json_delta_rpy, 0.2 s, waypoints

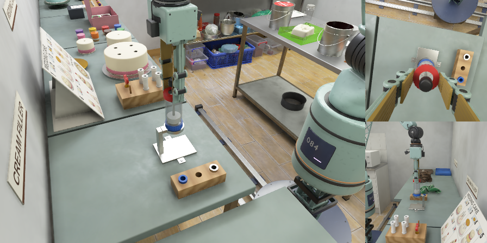R 630 -184 251, 0 0 -100, -6 100 0, 58. Camera 870 420 652, -32 -71 -63, -91 41 1

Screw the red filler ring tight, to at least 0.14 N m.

{"arm": {"position": {"x": 0.9, "y": -0.3, "z": 0.1}, "rotation": {"roll": -0.2, "pitch": -0.5, "yaw": -9.0}, "grip": 0.28}}
